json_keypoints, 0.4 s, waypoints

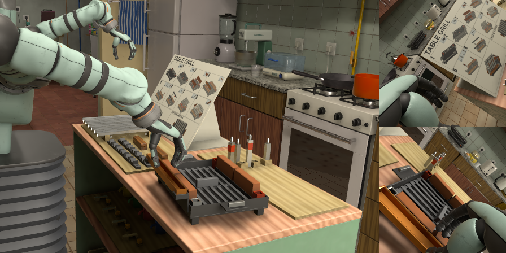R 334 -454 980, -1 0 -100, 99 -11 -1, 27, tips 13 19 105, 18 59 105, 3 59 105. L 509 369 1118, 0 -1 -100, -90 44 0, 40, tips 13 -13 104, 18 -65 105, 3 -66 105. Base. Camera -73 -1350 1340, 44 86 -27, 89 -45 4
{"right": {"points": [335.5, -454.2, 1099.9, 310.8, -451.3, 980.2, 357.3, -456.5, 979.6], "thumb": [12.5, 19.4, 104.8], "index": [17.6, 58.9, 105.2], "middle": [3.2, 58.8, 105.2]}, "left": {"points": [508.7, 370.2, 1237.6, 481.7, 382.4, 1117.5, 535.5, 356.4, 1117.7], "thumb": [12.9, -13.1, 104.3], "index": [17.8, -65.4, 105.2], "middle": [3.2, -65.6, 105.0]}, "base": [0.0, 0.0, 0.000]}

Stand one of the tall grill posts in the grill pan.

{"right": {"points": [401.1, -425.6, 1132.0, 380.4, -415.9, 1012.3, 418.8, -434.5, 1011.7], "thumb": [12.5, 21.6, 104.8], "index": [17.6, 56.9, 105.2], "middle": [3.2, 57.8, 105.2]}, "left": {"points": [508.8, 370.6, 1237.5, 481.7, 382.6, 1117.4, 535.6, 356.6, 1117.6], "thumb": [13.0, -12.9, 104.2], "index": [17.7, -65.4, 105.1], "middle": [3.3, -65.6, 105.0]}}
